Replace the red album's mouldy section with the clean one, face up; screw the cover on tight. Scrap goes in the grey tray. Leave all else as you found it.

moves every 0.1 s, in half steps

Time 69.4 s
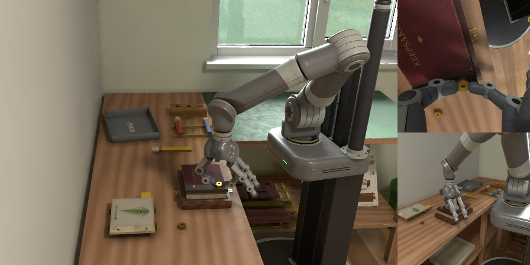C525 R524710595500600500597500475016t500478657i530619662m500518659r470619661e608590584

Rt500517490i500492506r500492506
Ri500492506r500492505
Ri500492505r500492505
Ri500492505r500492505
Ri500509493r500506497
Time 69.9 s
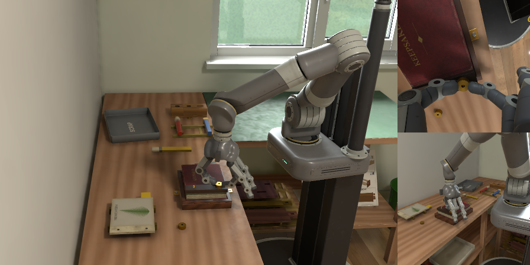C525 R524710595500600500597500475016t500478657i530607671m500518660r470607669e608590584

Ri500516488r500513491
Ri500516488r500515489
Ri500511490r500512490
hold
Rr500505496
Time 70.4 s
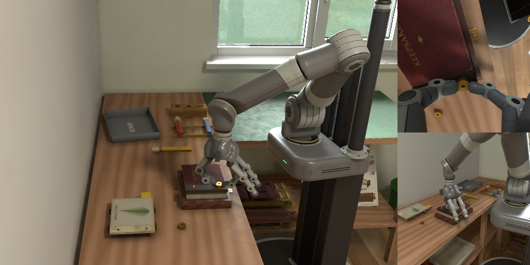C525 R524710595500600500597500475016t500478657i530624657m500518660r470624657e608590584

hold
hold
hold
hold
R498500501500456500500
R498500501500414500500
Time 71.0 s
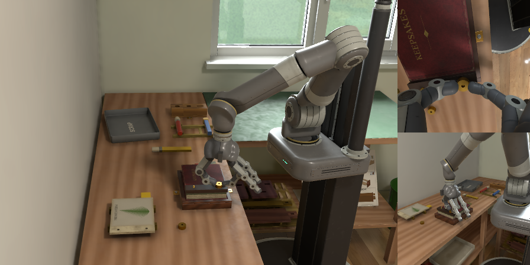C525 R524710595500600500600500498016t500479657i530625655m500518660r470627655e607588587

R498500501499402498500e467448569
R498500501500400500500
R498500501500400500500
R499500498500400500500
R499500498500402500500
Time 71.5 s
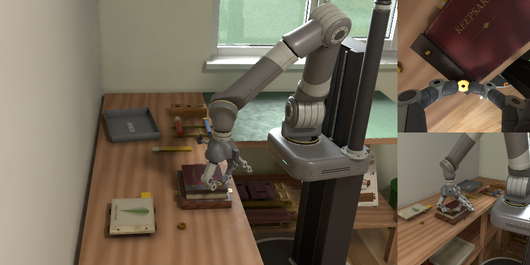C525 R524710596500600501559499581016t500479657i530625655m500518660r470627655e598576605

R499500498500402500500
R499500498500400500500
R501500497500400500500
R501500497500402500500
R501500497500402500500
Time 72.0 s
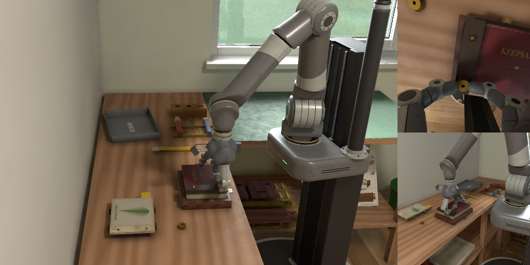C525 R524710596499600501467499594016t500479657i530625655m500518660r470627655e591571617

R501500497500402500500
R501500497499402498500
R501500497499402498500
R501500497500402500500
R502500499500402500500
